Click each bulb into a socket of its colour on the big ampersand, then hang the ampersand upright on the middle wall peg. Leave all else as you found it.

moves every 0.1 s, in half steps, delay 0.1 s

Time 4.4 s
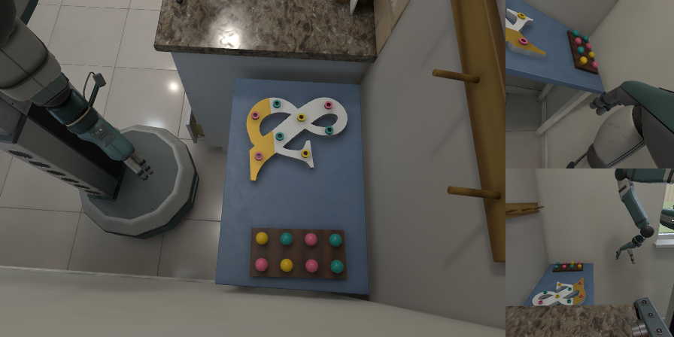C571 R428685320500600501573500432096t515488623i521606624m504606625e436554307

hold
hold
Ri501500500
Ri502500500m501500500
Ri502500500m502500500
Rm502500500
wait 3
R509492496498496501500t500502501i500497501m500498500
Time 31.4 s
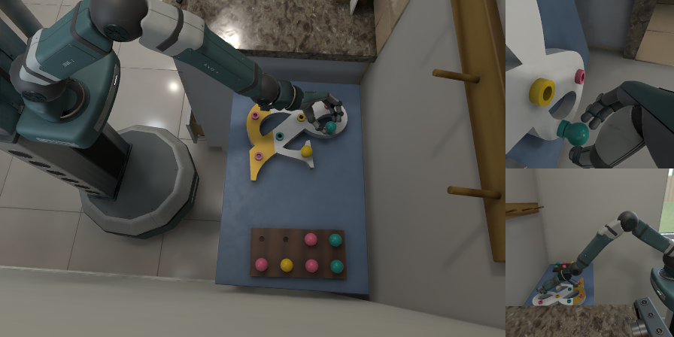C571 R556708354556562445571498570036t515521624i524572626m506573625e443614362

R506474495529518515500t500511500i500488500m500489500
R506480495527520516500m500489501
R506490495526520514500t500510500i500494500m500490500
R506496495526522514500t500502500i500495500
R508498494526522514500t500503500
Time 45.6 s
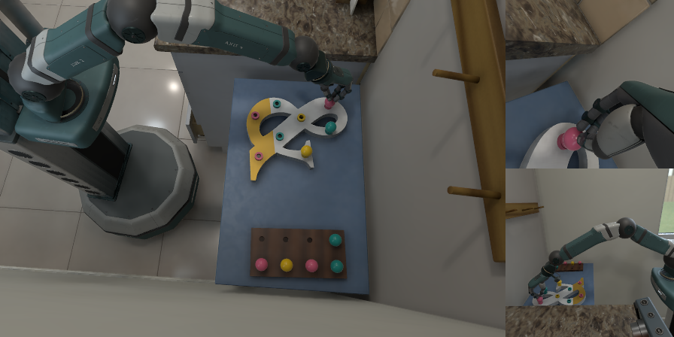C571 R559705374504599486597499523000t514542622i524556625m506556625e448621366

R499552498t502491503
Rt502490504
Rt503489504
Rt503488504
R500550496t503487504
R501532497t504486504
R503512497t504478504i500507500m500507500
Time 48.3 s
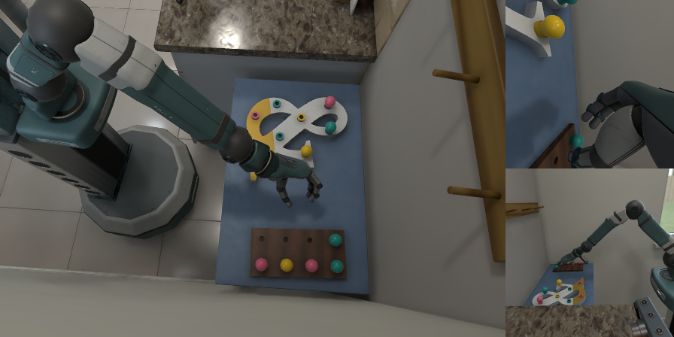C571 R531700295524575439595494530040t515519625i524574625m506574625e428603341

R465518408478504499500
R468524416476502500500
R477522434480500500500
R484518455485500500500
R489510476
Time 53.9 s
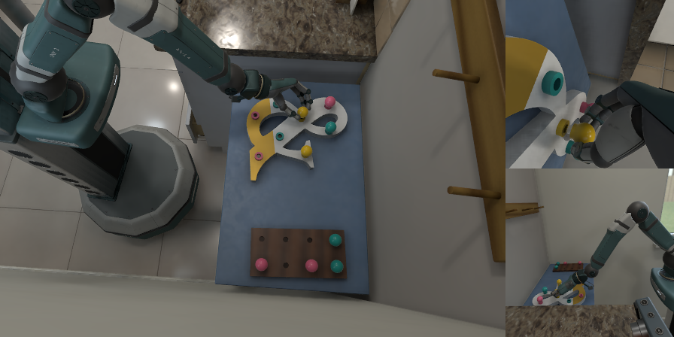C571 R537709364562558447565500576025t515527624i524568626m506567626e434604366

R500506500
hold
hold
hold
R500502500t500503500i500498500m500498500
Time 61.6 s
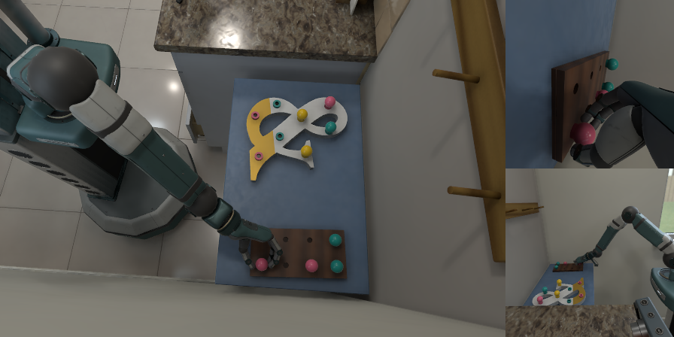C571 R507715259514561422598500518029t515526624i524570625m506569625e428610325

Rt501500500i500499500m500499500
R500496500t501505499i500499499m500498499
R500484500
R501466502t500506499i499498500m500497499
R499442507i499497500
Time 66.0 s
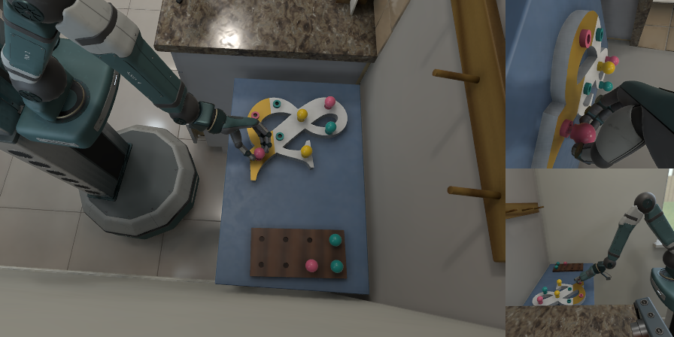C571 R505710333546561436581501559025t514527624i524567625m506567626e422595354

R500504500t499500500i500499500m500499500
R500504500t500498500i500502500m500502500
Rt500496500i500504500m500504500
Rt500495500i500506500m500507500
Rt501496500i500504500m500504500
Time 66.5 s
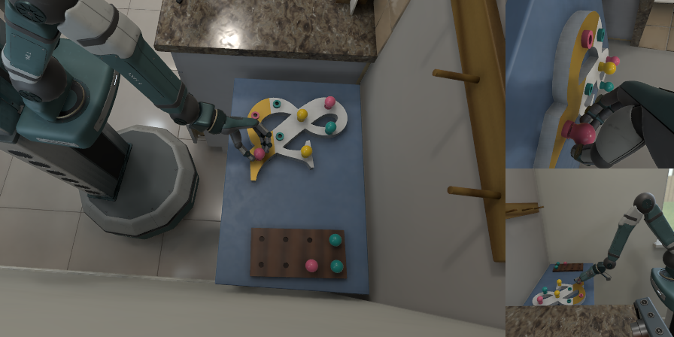C571 R505710333546561436581501559030t514524624i524569626m506569626e422595354

Rm500502499
Rm500500499
R500498500
R499488503508504503500
R500476504518510505500t500501500i500499500
R501468502525514506500t501506499i500497499m500498499
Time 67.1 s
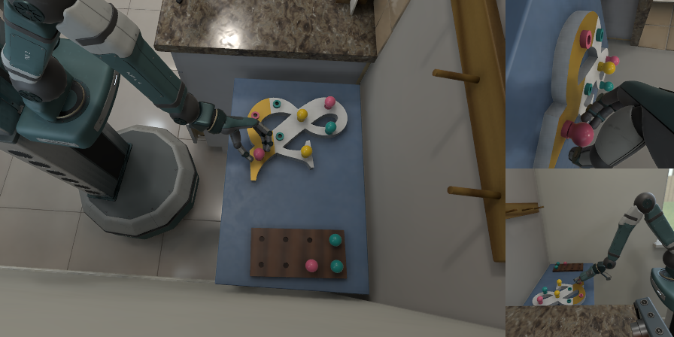C571 R505710333545563437581500558037t515521624i524573626m506573625e421594354

R503468497528518509500t500505500i500494500m500496500
R505474496528520509500t500511500i500488500m500489500
R505480496527520507500t500510500i500489500m500489500
R506490495526520508500t500510500i500494500m500488500
R506496493526522510500t500503500i500495500m500496500
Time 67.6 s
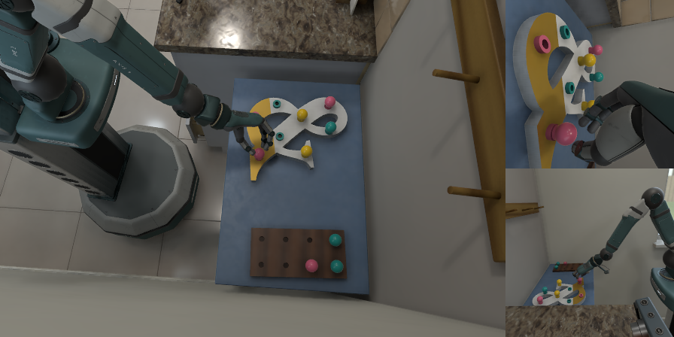C571 R506703333530580448590493543017t515531624i524562626m506564625e413590355

R506498493526524510500t500503500m500496500
R504498494526524508500t500504499i499496499m500498499
R502498495523524507500t501514495i499493497m500493497
R503498497523524507500t500502499i500498499m500499499
R503502497524524509500t501506498i499496499m500497499
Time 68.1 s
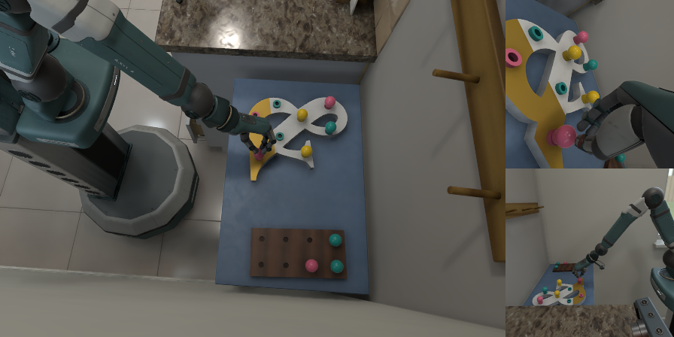C571 R506703332514593465598493520000t516540623i523555624m506555624e413590354

R503506497524524509500t501510496i499494498m500496498
R503510497523526507500
R503512497521524508500t499492502i501504501m500504502
R501516497513514505500t500492503m500504503
R497522499
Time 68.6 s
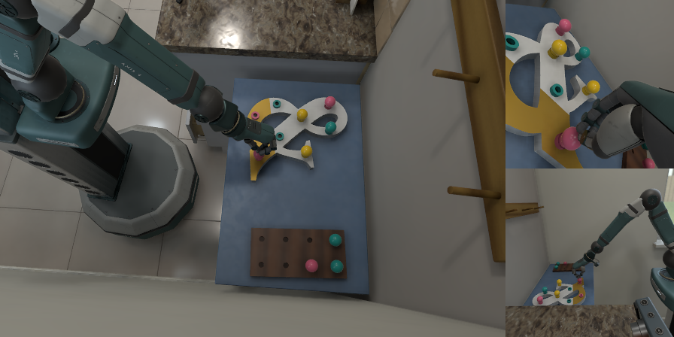C571 R506705332500599484600499496000t515544622i524553624m506553623e416591353

R497530499500500500500t500495503i500501501
R497538499t500496502i500501501
R497546499t501501500i499498500m500498499
R497554499t501504499i499496499m500496498
Rt501502500i499497499m500497499
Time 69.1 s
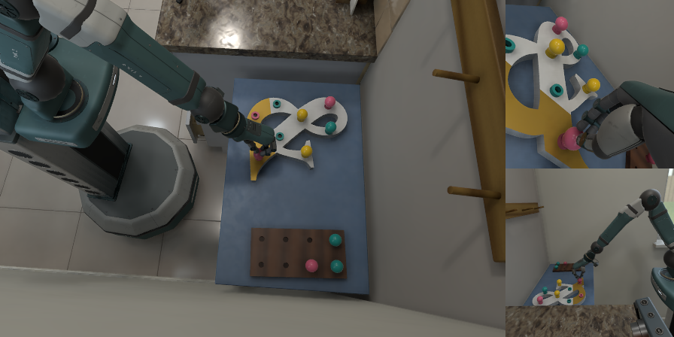C571 R506705332500599486600499494001t514541623i524557626m506557625e417592353

Ri500498499m500496499
Rt501503500m500495499
hold
R499550498
R499532498
R501512497t501503500m500496499
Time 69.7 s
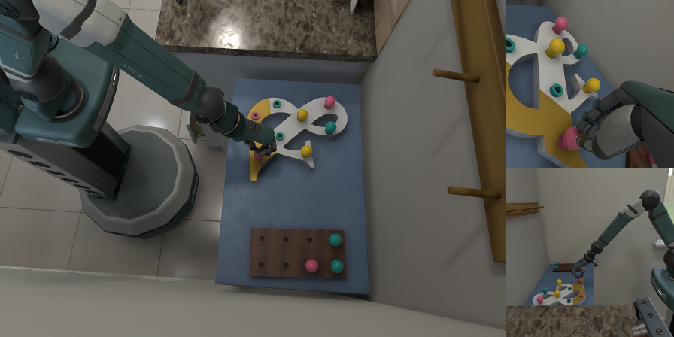C571 R506705332500599486600499494001t515541623i524556625m507557625e417592353

R501490497t501497500i500503500m500501499
R505470496497498499500t500487501i500510500m500512501
R513460485491492495500t500480501i500515500m500517501
R522468472483486492500t500483501i500515501m500516501
R540486458479482492500
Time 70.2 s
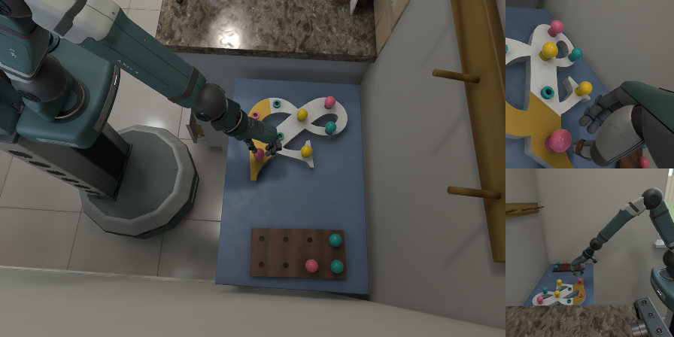C571 R508699330501598482600498498026t515527624i524567625m507567625e414590353

R554498445474480492500i500504500
R558506439472480491500
R558506439469480490500
R558506439469482490500
R556506439470482492500
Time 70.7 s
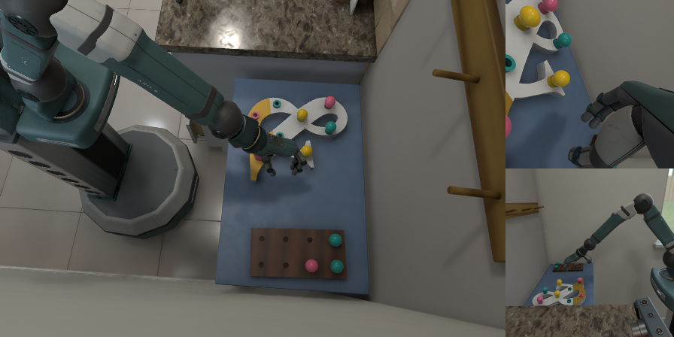C571 R523699314514590459598493517039t515520624i524574625m507574626e421596348

R557506441468482493500
R557506441468484493500
R556510439469486494500
R558514439469486494500
R559520440469486494500
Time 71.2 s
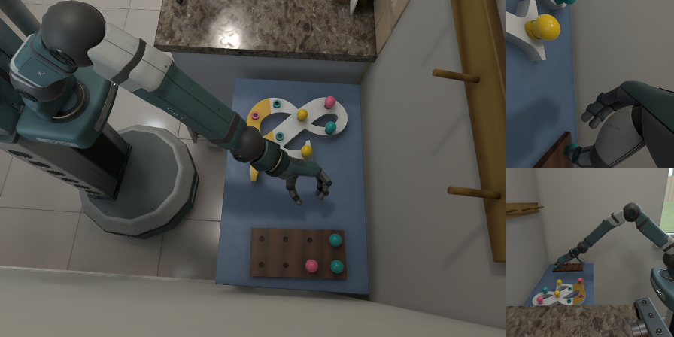C571 R539700297526574438594495534039t515520624i524574625m507574626e432606342

R555524442470488496500
R545524453476492496500
R532520468485494496500
R516510486493498499500
hold
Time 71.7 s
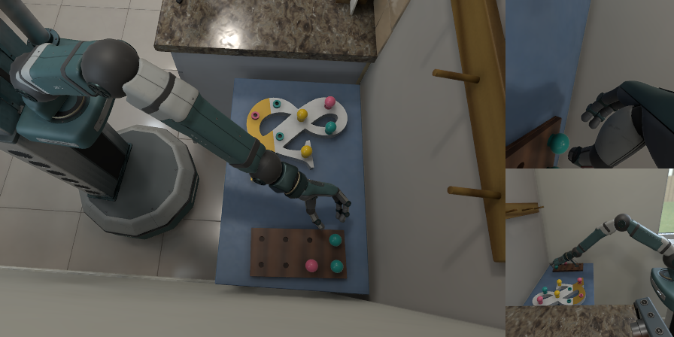C571 R552705284534559427591500542039t515520624i524574625m507574626e441619336

R498500501
hold
hold
R500500500
hold
R501500502
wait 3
R504512489
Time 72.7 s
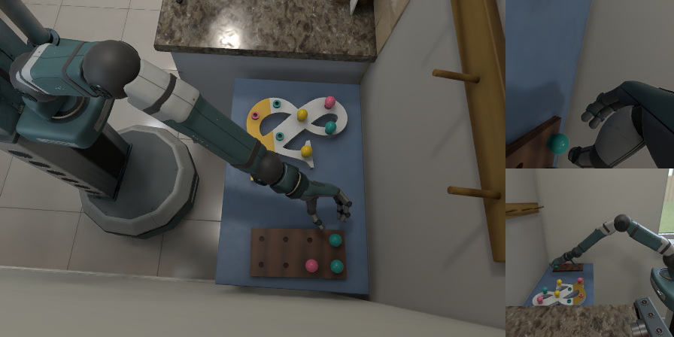C571 R552705284534559427591500542039t515520624i524574625m507574626e442620336

R508524479500502500500
R512532468500504500500
R511536466
R511532471499502498500
R510524478499502498500t500506500i500494500m500494500
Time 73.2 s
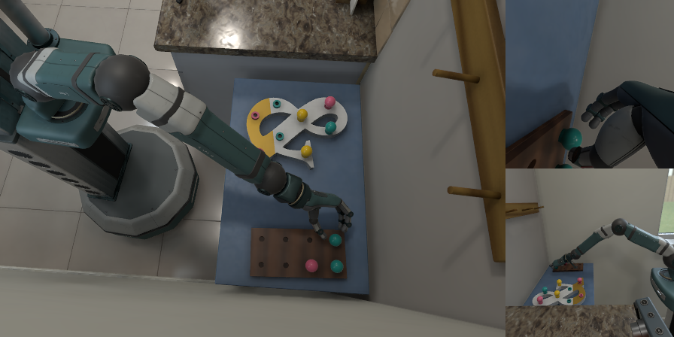C571 R554712278532559426592500540039t515520624i524574625m507574626e445627332

R507512486i500489500m500488500
R503504492t500506500m500492500
R501502497500500500500t500505500m500494500
Rt500503499i500500499m500499499
Rt500506498i499500499m500498498
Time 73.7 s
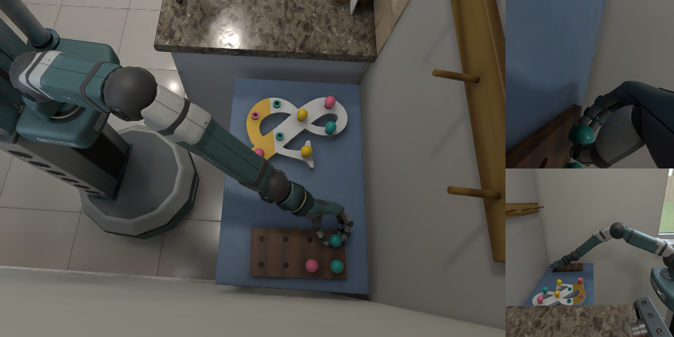C571 R555715275531559425592500539026t515525625i524565626m507566626e446632331

hold
R500498500t501507499i499497500m500496499
R500484500
R500466500
R497444503
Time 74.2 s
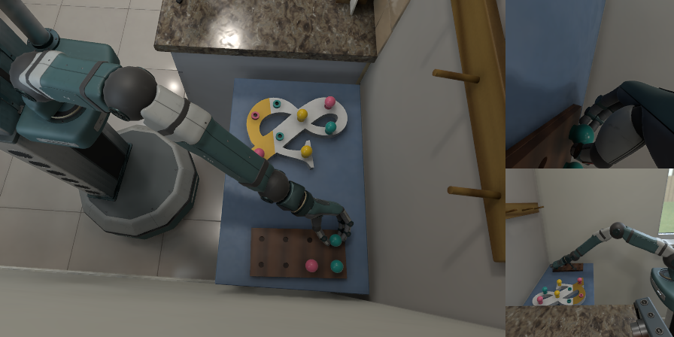C571 R555714275531559425592500539025t515526624i523566626m507566626e446631331

R493428514500498500500
R481434540500496500500
R466452566500492500500
R458474583500490500500
R456492588501490502500
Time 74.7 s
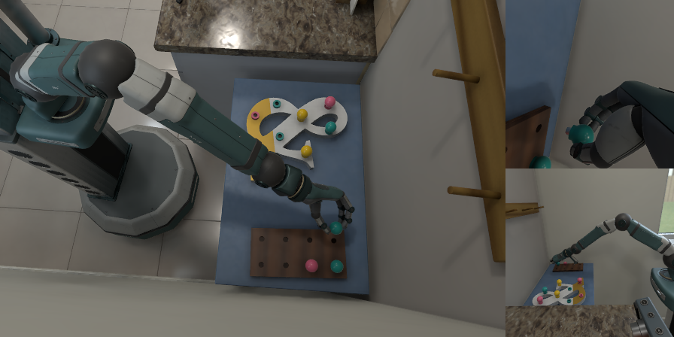C571 R551698283534558426591500542025t516526624i523565626m507566626e440617336

R456500592501490502500
R456502592500488500500
R456502592500488500500
R456502592501488502500
R455500591501488502500
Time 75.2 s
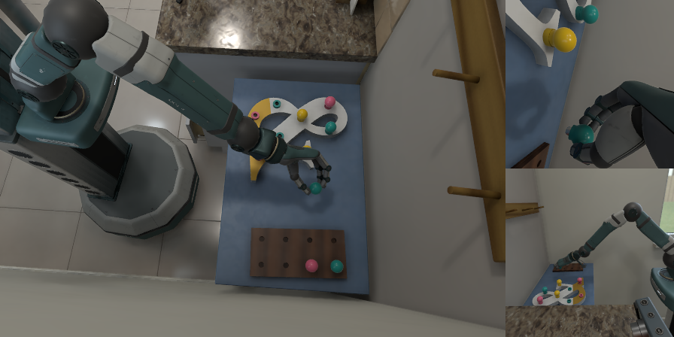C571 R540697308542558430586500551025t516526624i523565626m507566626e432604346

R454500593500486500500
R454502593500486500500
R456502592501486502500
R458502592501484502500
R458506587500484500500t499506499i500497499
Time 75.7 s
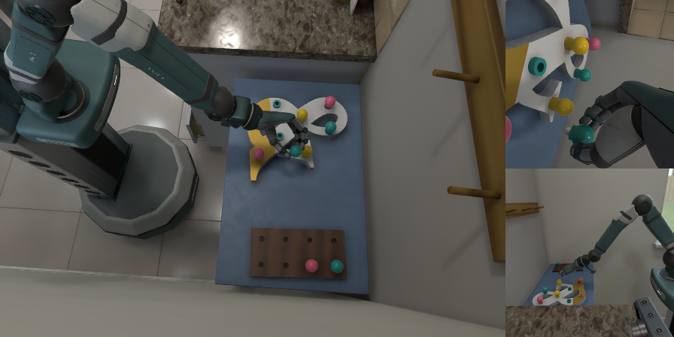C571 R528697333550558436579500562025t516526624i523565626m507566626e424596355

R468520570500488500500
R478538548500492500500
R489546525501496502500
R498540510
R499522503
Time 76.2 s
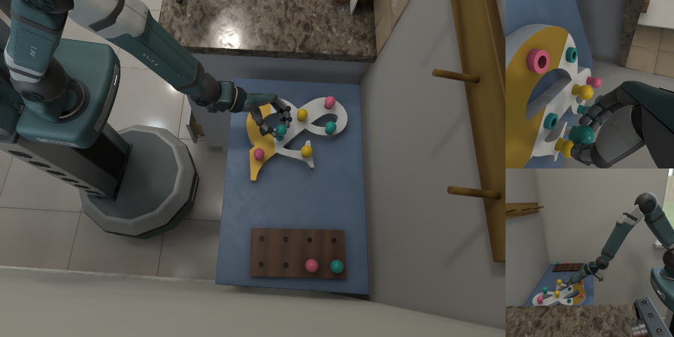C571 R520704348556559441572500569025t514525625i524565625m507565626e424596360

hold
hold
hold
R503504503500500500500
R503508503t502506499
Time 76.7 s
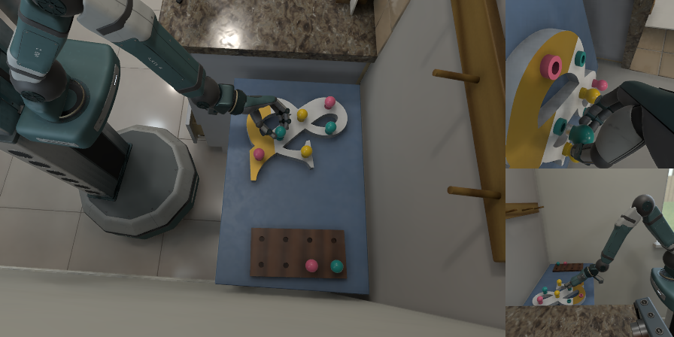C571 R520707349556559442572501569025t514525625i524565625m507565626e426597360

R503508501
R501508502
R500508500
R500508500
hold
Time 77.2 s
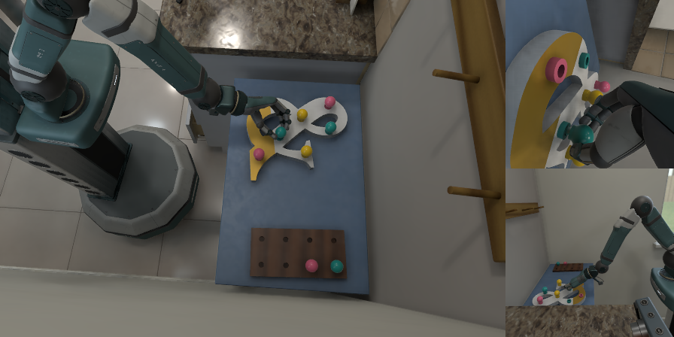C571 R521709349556559442572500570025t516525625i524565625m507565625e428599360

hold
hold
R500500500t500503500i500499500m500499500
R500502500t499500500i500499500m500499500
R500504500t500498500i500502500m500502500
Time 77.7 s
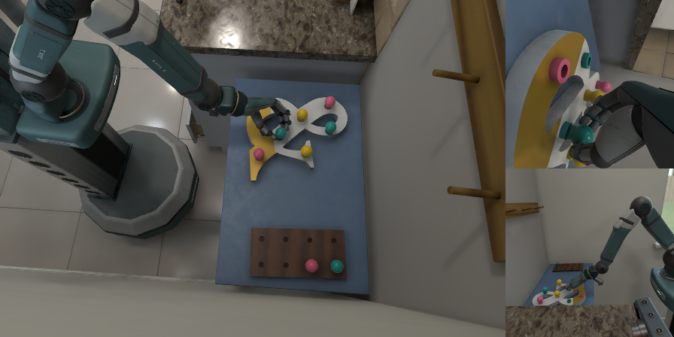C571 R521710349556559442572500570026t516524625i524565625m507565626e428599360

Rt500496500i500505500m500504500
Rt500495500i500508500m500508500
Rt500497500i500506500
Rt500500499i500503500m500503500
hold
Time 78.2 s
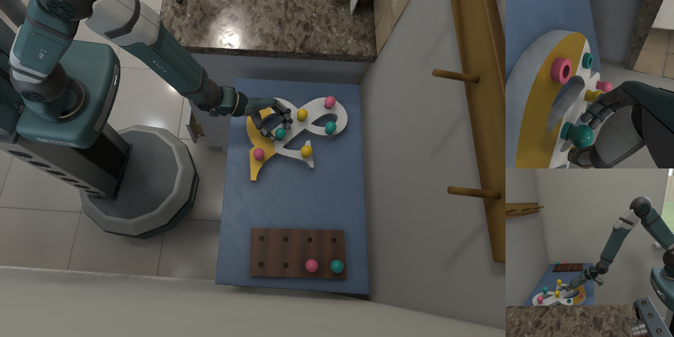C571 R521710349556559442572500570038t515520625i524573625m507573626e428599360

R500498500501500502500t500501500
R498488501509504505500
R496474502519510507500t500501500m500498499
R498466501525514511500t500505499i500497500m499496499
R503466497525518513500t500505500i500495500m500495500
R506476495527520512500t500511500i500488500m500488500
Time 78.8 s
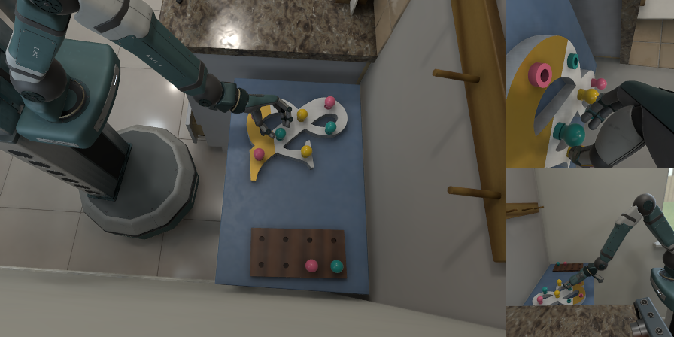C571 R520706349549568446576497564034t515522624i524572625m507571625e424596360

R506484495527520512500t500510500i500488500m500488500
R506490495525522513500t500510500i500492500m500494500
R506494495525522513500t500503500i500494500m500496500
R508496494525522513500t500503500i500497500
R507498492525524513500t500504499i499497499m500497499
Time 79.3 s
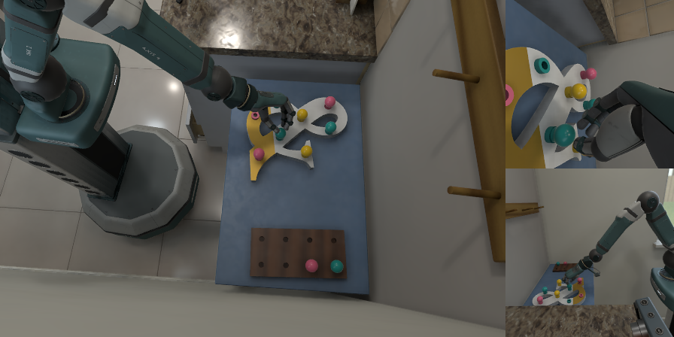C571 R521702349530585457588492547009t515535624i524558626m507559625e421594359

R506498493525524513500t501512496i498493497m499493497
R505498496523524512500t500502499i500499499m500498499
R503502497523524512500t500505498i500498499m500498499
R503506497523526512500t501508497i499496499m500497499
R503510497523526512500t501508497
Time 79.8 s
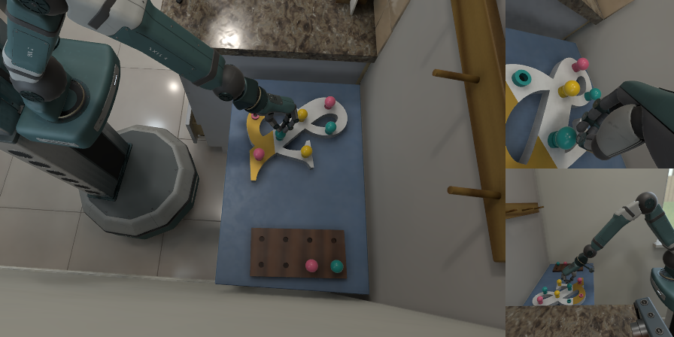C571 R522703348512596473597495524000t516541622i523554624m506554624e422595358

R503512497520524511500t500503499i500498499m500499499
R501516497512516508500t499493503i501504501m500504502
R497522499
R497528499500500500500t500494503
R497536499t500496502
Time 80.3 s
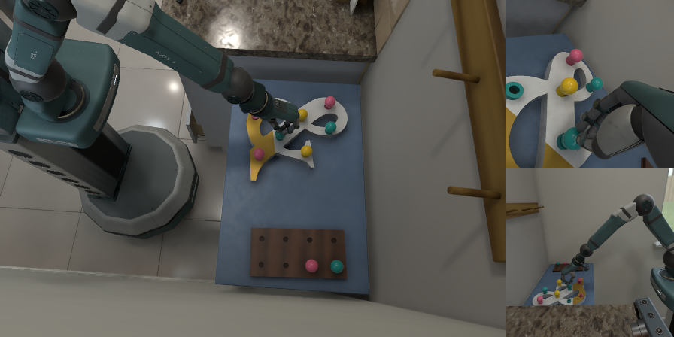C571 R522705348501599486600500507001t515540623i524556625m506555625e425597357

R497544499t500495502
R499548498m500501500
R499550498t501493502
hold
Rt501492502
Rt501491503m501501501
R499546498
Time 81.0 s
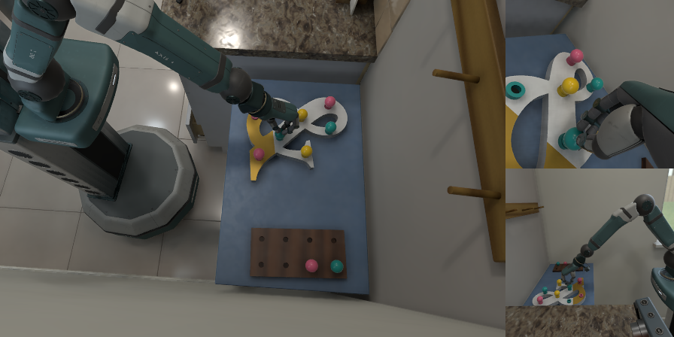C571 R521705348502599486600499507002t514540623i524557625m506556625e425597357

R501530497t501497501i500499500m500500501
R502510499t501499500m500499499
R502488499t500495501i500503500m500504500
R502468495497498499500t500487501i500512500m500512500
R507460477490494493500t500482501i500515500m500517501
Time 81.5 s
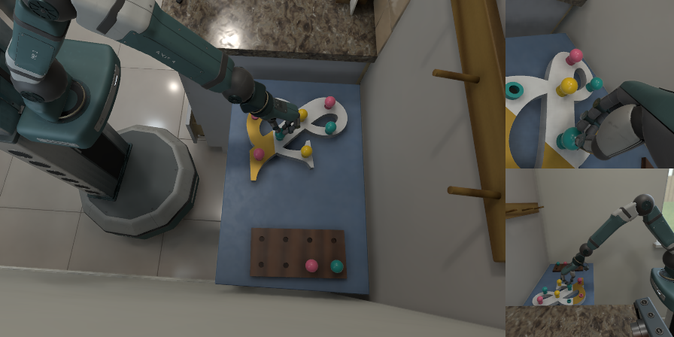C571 R522704348500599486600501507006t515537624i524558625m507558625e424597357

R513468457484490490500t500485500i500513500
R524486432480490489500
R532498415478490490500
R533504408476492491500
R534506405476492491500i500501500
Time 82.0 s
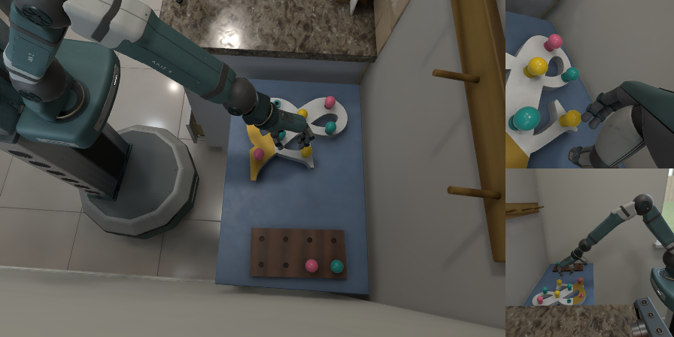C571 R528698331510595471599494516038t515520624i524573625m507573625e424596353

R534504405474492492500
R535506407474492492500
R535506407474492492500
R535504407473492493500
R534504405473492495500
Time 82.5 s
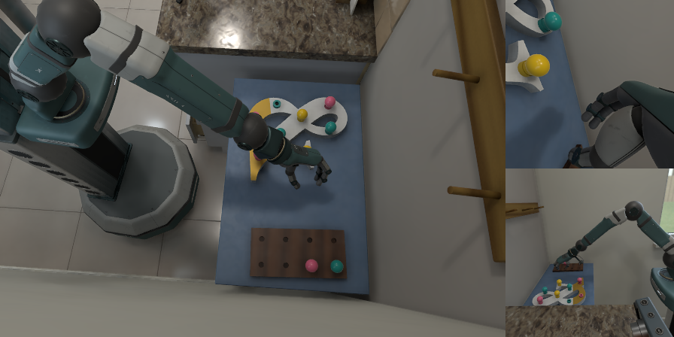C571 R538699306519585451597492525039t515520624i524574625m507574625e431604345

R534506405472494495500
R535510407472494495500
R534514410472494495500
R533518413472494497500
R531524422472494497500
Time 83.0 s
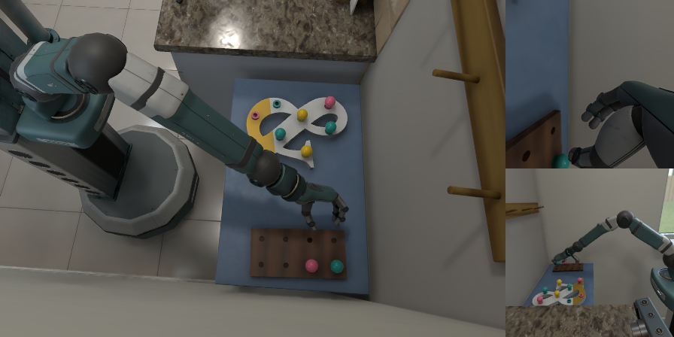C571 R548701280526569432595496532039t515520624i524574625m507574625e438615335

R521524440479496498500
R515518460486498498500
R507508481493498499500
R502504495
hold
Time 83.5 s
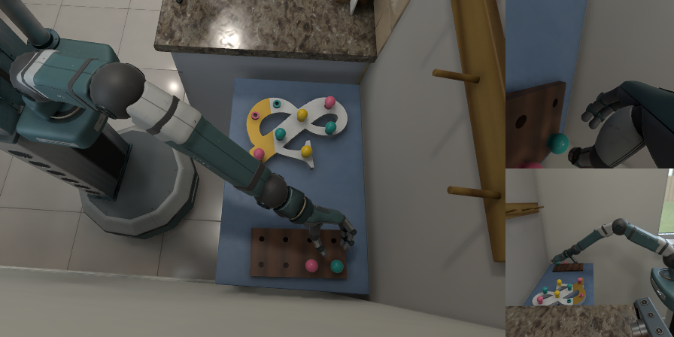C571 R552705268528559424594500535039t515520624i524574625m507574625e443626329

hold
R504510489503502501500
R507520477505506502500
R512532468508506503500
R513534466508508503500
R510532469505506502500
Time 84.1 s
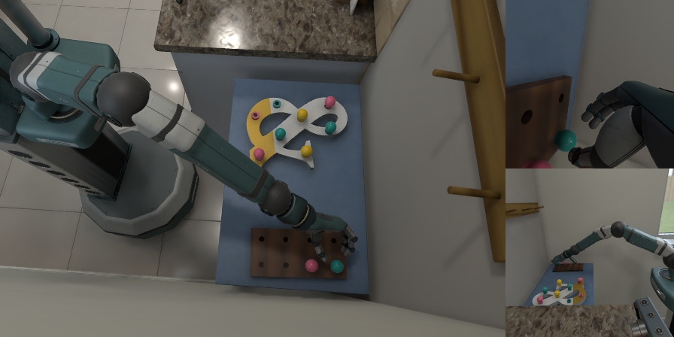C571 R554709264525562426595500532039t515520624i524574625m507574625e445632327

R507526477t500506500i500495500m500494500
R505514487500502500500t500512500i500489500m500489500
R502506495t500501500i500499500m500499500
Rt500504499i500499500m500498499
hold
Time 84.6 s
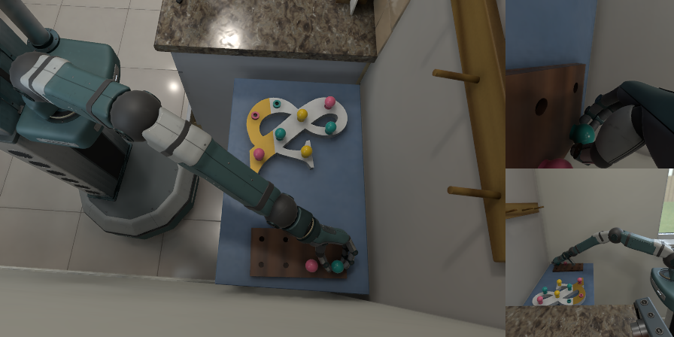C571 R555715258522564427596501529027t515525624i524567625m507568626e447640324

R500500500t501505499i500497499m500497499
Rm500497499
hold
Ri499499500
Rt500503500
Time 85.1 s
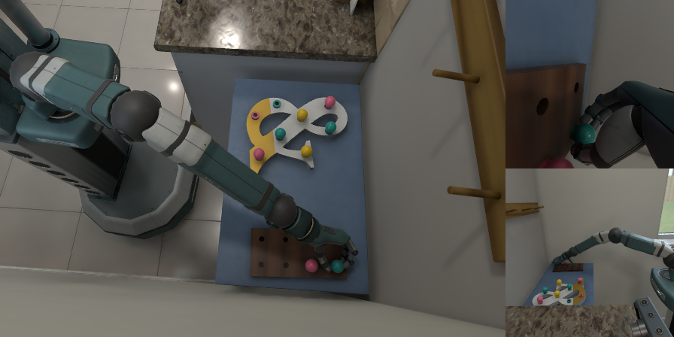C571 R555715258522564427596501529026t515526624i524567625m507567625e447641324

Ri500500501m500498500
hold
hold
Rt499504499i500498499m500497499
R500498500
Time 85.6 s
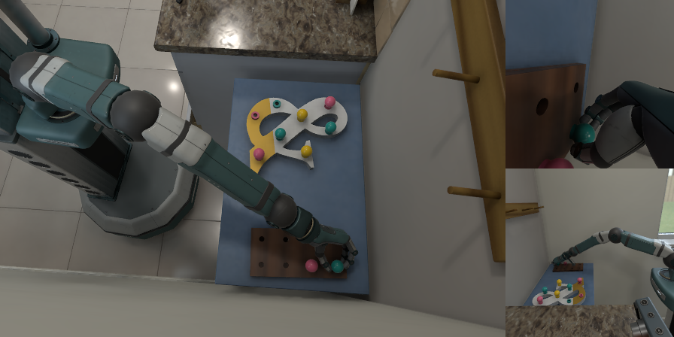C571 R555715258522564427596501529027t515526624i524568626m507568625e447640324

R500484500
R500464500
R499440507
R494424520500498500500
R483434549500496500500
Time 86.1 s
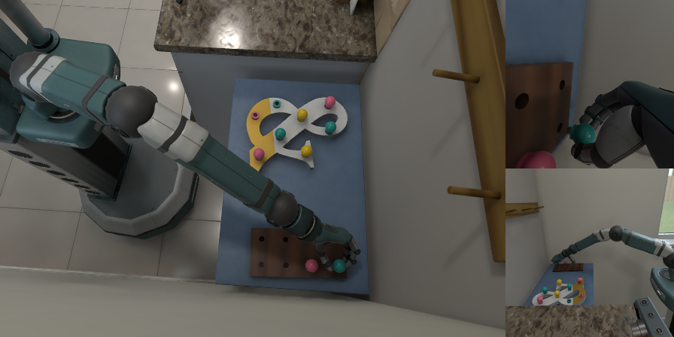C571 R555708259523564427595500530026t515526624i524567625m507567625e445636325

R473456576500492500500
R470478593500490500500
R468494598500490500500t501505499
R467500601501488502500m499496499
R465502602501488502500
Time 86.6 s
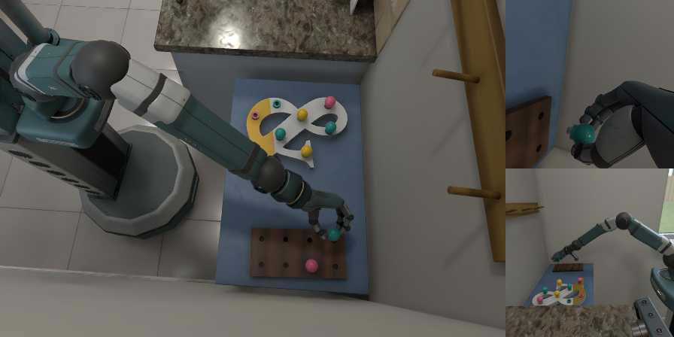C571 R549697279529564428593500537026t515526624i524567625m507567625e438616335

R468502603500488500500
R468502603500486500500
R468502603501486502500
R468500603501486502500
R468500603501486502500
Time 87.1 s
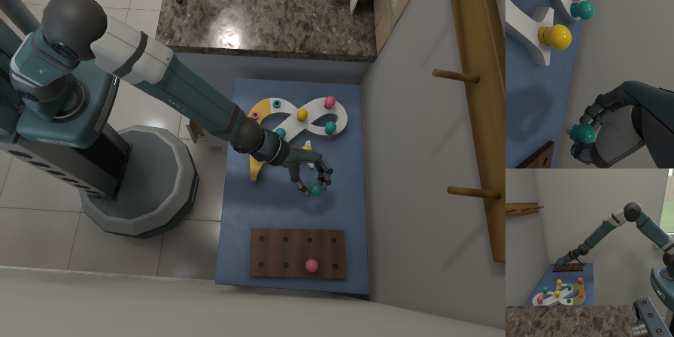C571 R540697307537564432588500548026t515527624i524567625m506567625e431604346

R468500603501484502500
R468500603500484500500
R468502603502484499500
R468502603500482500500
R468500603500482500500
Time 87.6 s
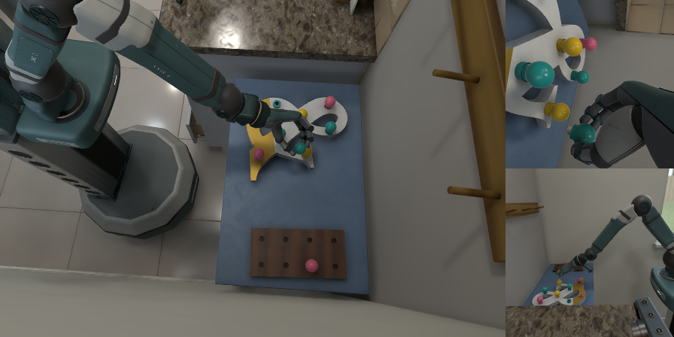C571 R531697334547564439580500561026t515527624i524567625m506567625e425597356

R466500603501482502500
R466500603501482502500
R468500603500480500500
R469504600500480500500
R474520582501484502500
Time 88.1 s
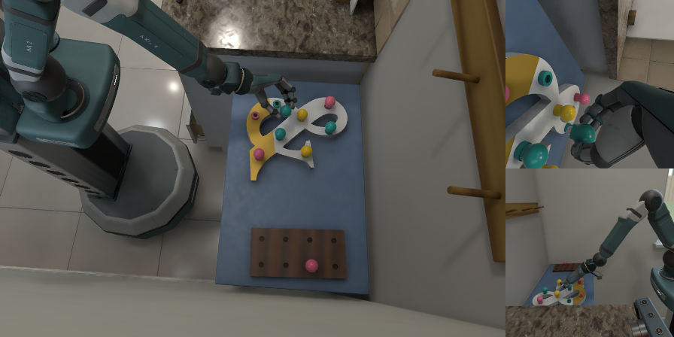C571 R522697362557564448568500574026t515527624i524567625m506567625e419592364

R481536559501488502500
R491544533
R497540512502498499500
R500526504
hold
